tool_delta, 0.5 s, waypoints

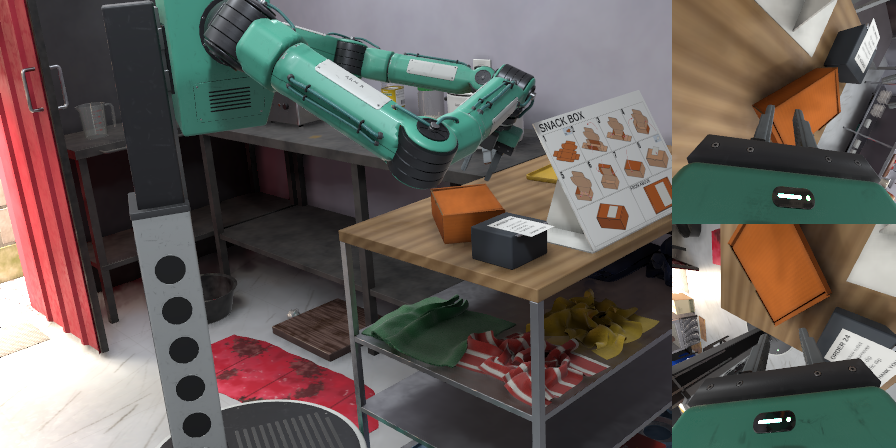R 265 454 1649, -32 89 32, 85 42 -32, 44. L 337 499 1881, -5 83 -55, -47 -51 -72, 28. Base. Camera 629, -3 32 95, 100 10 0

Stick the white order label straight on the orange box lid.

R430583448524517527500 L484509499508493541500 B500500500
